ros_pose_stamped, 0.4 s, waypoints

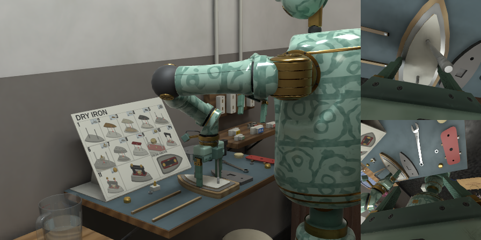R 332 -240 196, -11 47 -88, -42 -82 -39, 110. L 370 51 33, 1 0 -100, -18 -98 0, 93. Base. Camera -249 1285 525, 49 -84 -21, -87 -50 -3
right_pose: {position: {x: 0.3320, y: -0.2399, z: 0.1960}, orientation: {x: -0.948, y: 0.196, z: 0.103, w: 0.228}}
right_gripper: {position: 0.1100}
left_pose: {position: {x: 0.3701, y: 0.0508, z: 0.0334}, orientation: {x: -0.996, y: 0.092, z: -0.004, w: 0.000}}
left_gripper: {position: 0.0926}
base: {forward: 0.0000, left: 0.0000, turn_left: 0.000}

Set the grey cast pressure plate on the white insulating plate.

right_pose: {position: {x: 0.3427, y: -0.1261, z: 0.1960}, orientation: {x: -0.989, y: 0.144, z: 0.014, w: 0.015}}
left_pose: {position: {x: 0.3700, y: 0.0512, z: 0.0336}, orientation: {x: -0.996, y: 0.091, z: -0.004, w: 0.001}}
base: {forward: -0.0001, left: 0.0001, turn_left: 0.000}
